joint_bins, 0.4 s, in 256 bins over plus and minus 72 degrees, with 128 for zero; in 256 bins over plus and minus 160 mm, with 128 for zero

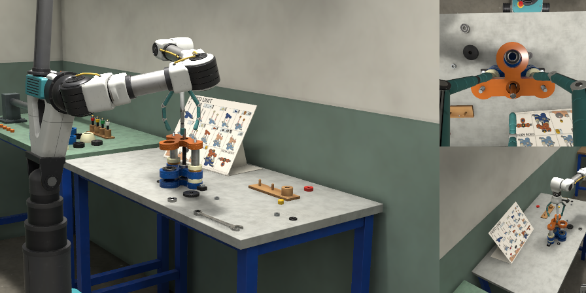R joints 111 43 -86 124 107 -96 22, 487 -110 207, 1 0 -100, 50 87 0, 95, tips 0 -51 199, 44 26 200, -52 30 199. Torso joints 281. Base. Camera -815 -2115 644, 58 79 -21, 81 -59 1

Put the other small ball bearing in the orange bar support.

129 128 129 127 129 127 128 134 128 128 128 128 128 128 133 126 128 128 128 128 128
